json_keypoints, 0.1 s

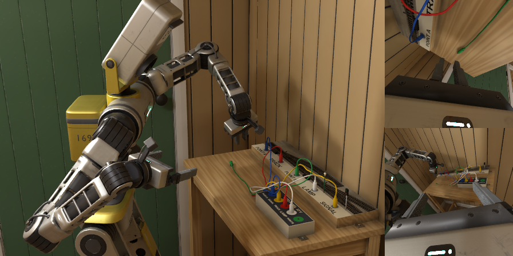R 223 -280 280, 55 82 -18, 81 -57 -14, 110. L 393 284 123, 0 55 -84, -81 -49 -32, 23. Base. Camera 393 -1587 872, -9 93 -35, 100 8 -3
{"right": {"points": [156.9, -378.3, 301.3, 170.3, -243.0, 288.5, 275.3, -317.6, 270.6]}, "left": {"points": [392.7, 218.5, 222.9, 375.4, 274.0, 115.7, 410.3, 295.0, 129.6]}, "base": [0.0, 0.0, 0.000]}

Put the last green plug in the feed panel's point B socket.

{"right": {"points": [157.0, -378.2, 301.2, 170.5, -242.9, 288.4, 275.4, -317.6, 270.5]}, "left": {"points": [377.2, 242.2, 198.2, 351.8, 300.4, 94.1, 392.5, 313.0, 100.1]}, "base": [0.1, 0.0, 0.000]}
